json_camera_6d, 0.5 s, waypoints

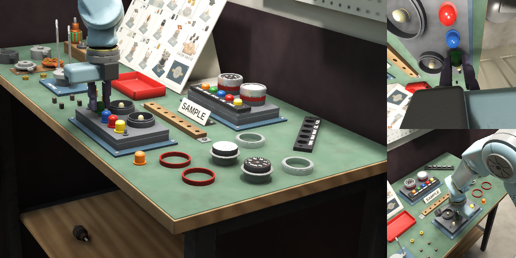R -186 -55 1338, -3 93 36, -85 17 -51, 18. Camera 496, 3 -93 -36
{"arm": {"position": [-0.186, -0.055, 1.338], "rotation": [0.533, 0.319, -0.783, -0.845, 0.170, -0.506], "gripper": 0.018}}

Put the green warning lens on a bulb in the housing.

{"arm": {"position": [-0.187, -0.046, 1.342], "rotation": [0.537, 0.314, -0.783, -0.843, 0.169, -0.510], "gripper": 0.015}}
